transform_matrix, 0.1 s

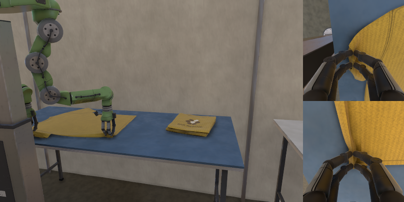R 259 -394 28, 0 0 -100, 100 -7 0, 0, tips 18 -9 147, 18 6 147, -18 8 147, -18 -7 147. L 177 103 48, 0 0 -100, 100 -6 0, 0, tips 19 6 147, 18 -8 147, -18 -9 147, -18 6 147. Base. Camera -923 -918 548, 95 20 -24, 20 -98 -2
right matrix: 0.065 0.998 0.003 0.259 0.998 -0.065 0.000 -0.394 0.001 0.003 -1.000 0.028; gripper: 0.000; thumb: 0.018 -0.009 0.147; index: 0.018 0.006 0.147; middle: -0.018 0.008 0.147; ring: -0.018 -0.007 0.147
left matrix: 0.060 0.998 0.002 0.177 0.998 -0.060 -0.004 0.103 -0.004 0.002 -1.000 0.048; gripper: 0.000; thumb: 0.019 0.006 0.147; index: 0.018 -0.008 0.147; middle: -0.018 -0.009 0.147; ring: -0.018 0.006 0.147
base: 0.000 0.000 0.000

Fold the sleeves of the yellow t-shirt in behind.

right matrix: 0.064 0.998 0.004 0.262 0.998 -0.064 0.000 -0.395 0.000 0.004 -1.000 0.037; thumb: 0.018 0.021 0.129; index: 0.018 -0.034 0.118; middle: -0.018 -0.033 0.118; ring: -0.018 0.034 0.117
left matrix: 0.061 0.998 0.001 0.186 0.998 -0.061 -0.002 0.102 -0.002 0.001 -1.000 0.072; thumb: 0.019 -0.023 0.129; index: 0.018 0.032 0.119; middle: -0.018 0.031 0.119; ring: -0.018 -0.033 0.118
